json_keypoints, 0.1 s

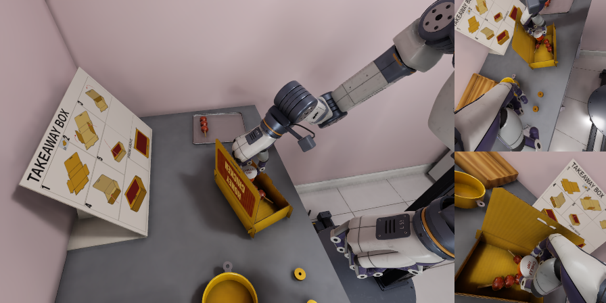R 520 -171 98, -3 0 -100, 100 4 -3, 21, tips 15 21 124, 15 70 125, 6 45 63, -10 43 56, -22 41 51. L 401 119 192, -24 20 -95, -74 60 31, 32, tips 15 -15 108, 16 -79 109, 6 -44 74, -10 -40 66, -21 -39 59. Base. Camera 672 202 593, -17 -67 -72, -97 23 1
{"right": {"points": [524.3, -170.5, 217.7, 499.7, -171.4, 98.5, 540.9, -169.9, 97.1], "thumb": [15.3, 21.4, 124.1], "index": [14.7, 70.0, 125.1], "middle": [6.5, 45.1, 62.7], "ring": [-10.1, 43.2, 55.7], "little": [-21.9, 41.2, 50.6]}, "left": {"points": [430.4, 95.6, 305.7, 382.3, 134.6, 199.7, 420.6, 103.6, 183.5], "thumb": [15.1, -14.6, 107.8], "index": [15.5, -79.3, 109.1], "middle": [6.0, -43.6, 74.4], "ring": [-9.6, -40.2, 66.1], "little": [-21.2, -39.3, 59.4]}, "base": [0.0, 0.0, 0.000]}

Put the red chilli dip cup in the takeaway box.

{"right": {"points": [509.9, -119.4, 214.7, 492.6, -119.9, 95.3, 518.6, -118.9, 94.3], "thumb": [16.0, 34.5, 121.4], "index": [17.0, 55.8, 121.8], "middle": [6.5, 44.8, 63.1], "ring": [-10.4, 42.6, 55.8], "little": [-21.3, 40.7, 51.0]}, "left": {"points": [430.4, 95.5, 305.6, 382.1, 134.9, 199.7, 420.8, 103.5, 183.4], "thumb": [15.2, -14.5, 107.8], "index": [15.2, -79.9, 108.9], "middle": [6.0, -43.5, 74.7], "ring": [-9.6, -40.1, 66.4], "little": [-21.4, -39.4, 58.7]}, "base": [0.0, -0.1, 0.000]}
